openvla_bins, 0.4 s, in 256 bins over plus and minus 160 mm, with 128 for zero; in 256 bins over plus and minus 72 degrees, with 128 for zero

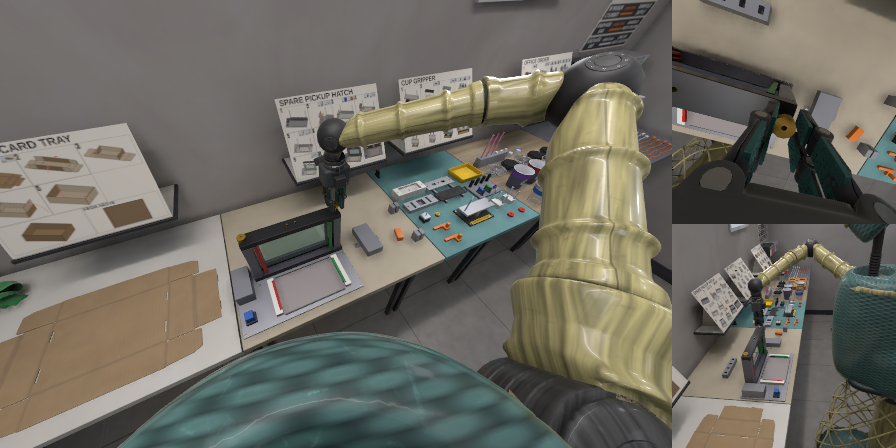R -5 -74 751, 0 66 75, 91 -32 28, 24. Base. Head -11 48. Camera 763, 0 -67 -75

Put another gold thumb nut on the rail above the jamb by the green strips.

128 133 134 128 128 128 36 128 128 128 128 128
